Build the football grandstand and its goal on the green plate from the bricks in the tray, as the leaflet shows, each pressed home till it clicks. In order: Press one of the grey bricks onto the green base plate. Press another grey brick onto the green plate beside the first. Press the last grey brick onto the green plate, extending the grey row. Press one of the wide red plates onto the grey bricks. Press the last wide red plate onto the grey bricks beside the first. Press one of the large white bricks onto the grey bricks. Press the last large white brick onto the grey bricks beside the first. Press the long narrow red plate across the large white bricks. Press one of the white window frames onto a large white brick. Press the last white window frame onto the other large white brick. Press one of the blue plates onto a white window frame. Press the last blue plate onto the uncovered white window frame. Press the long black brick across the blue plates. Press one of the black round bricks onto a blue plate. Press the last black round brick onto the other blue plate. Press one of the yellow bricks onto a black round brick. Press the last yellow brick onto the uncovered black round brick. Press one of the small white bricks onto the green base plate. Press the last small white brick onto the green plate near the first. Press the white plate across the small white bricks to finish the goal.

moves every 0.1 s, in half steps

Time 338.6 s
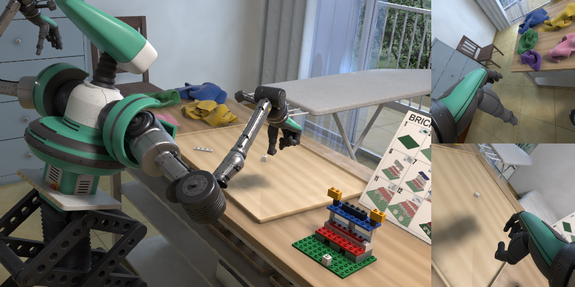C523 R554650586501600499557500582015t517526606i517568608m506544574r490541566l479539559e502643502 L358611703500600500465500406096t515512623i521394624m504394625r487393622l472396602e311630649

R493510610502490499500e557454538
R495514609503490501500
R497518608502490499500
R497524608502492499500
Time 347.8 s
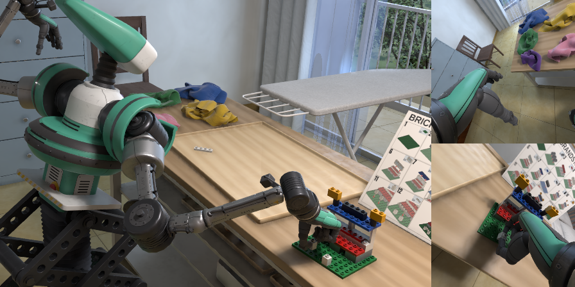C523 R570678509502600501578498562005t518533607i518559608m507545563r490542556l478542551e474659495 L358611703500600500465500406096t515512623i521394624m504394625r487393622l472396602e311630649

R500514500
R500510500
R500508500
R500506500
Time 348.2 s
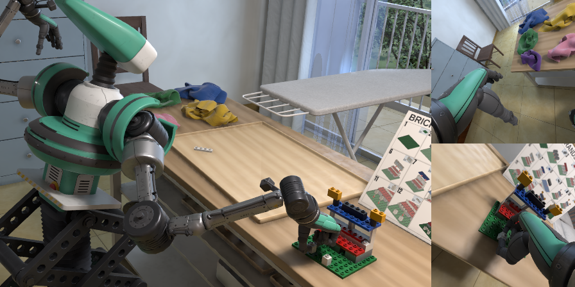C523 R570680509502600501578498562005t518533607i518559608m507545563r490542556l478542551e474660496 L358611703500600500465500406096t515512623i521394624m504394625r487393622l472396602e311630649

R500508500
hold
hold
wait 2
R499504498t500506497i502491495r500501500
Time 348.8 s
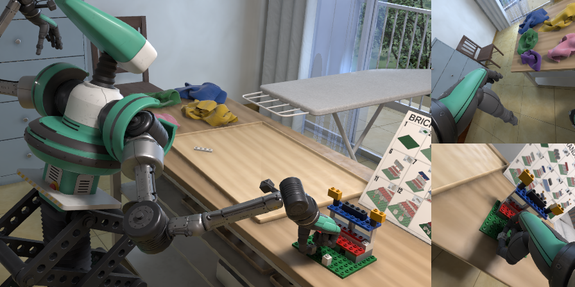C523 R570681509503600501578498562005t518533606i518559608m507545563r490542556l478542551e473661496 L358611703500600500465500406096t515512623i521394624m504394625r487393622l472396602e311630649

R499508498t500508496i502489494
R500510500t500509496
R500510500
hold
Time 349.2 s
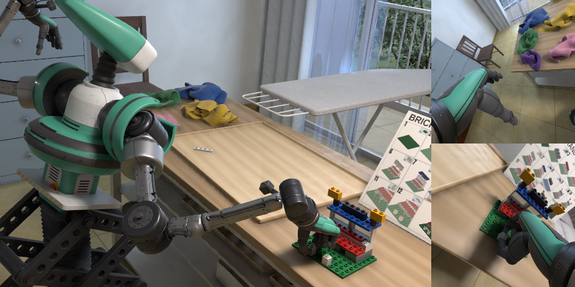C523 R570682509503600501578497562004t518533606i518559608m507545563r490543556l478542551e473661496 L358611703500600500465500406096t515512623i521394624m504394625r487393622l472396602e311630649

Rt501509496
R499504498
R499502498
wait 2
Rt500505498i501494497
R500500500t499500500i500499500
Rt500499500i500501500
R500500500500498500500t500498500i500502500
